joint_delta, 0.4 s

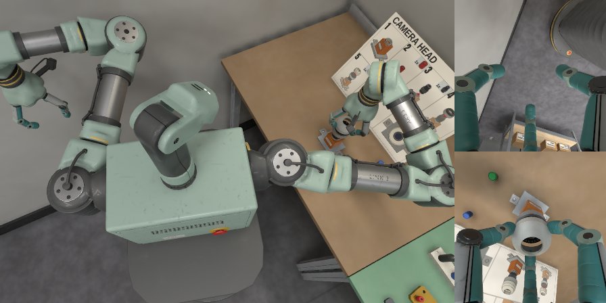R joints 113 112 -100 129 -136 131 132, 211 -510 965, 0 1 -100, 94 33 0, 51, tips 0 -31 145, 30 18 146, -30 17 146. L joints 97 -23 68 129 21 132 96, 322 359 1078, 1 0 -100, -27 -96 -1, 81, tips 0 49 146, 42 -24 146, -42 -24 146. Torso joints 356. Base. Camera -168 -63 1781, 39 -6 -92, -15 -99 0

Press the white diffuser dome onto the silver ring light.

R508510455502500455521485t500531485i461477475m540477475 L500500500500500500500501t500500500i500500500m500500500 B500500500
